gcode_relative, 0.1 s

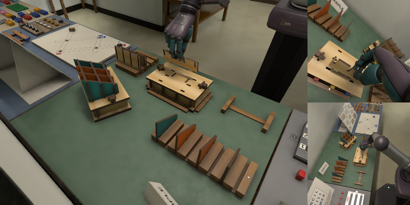R 490 -277 923, -2 0 -100, 100 -1 -2, 1, tips 15 39 124, 24 55 125, 6 55 125, -10 43 56, -22 42 51. Base. Camera 1015 41 1277, -55 -47 -69, -63 78 -2

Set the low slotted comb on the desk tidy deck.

G91 G1 X0.0 Y1.0 Z-3.9 A0.0 B0.0 C0.0 S0.0
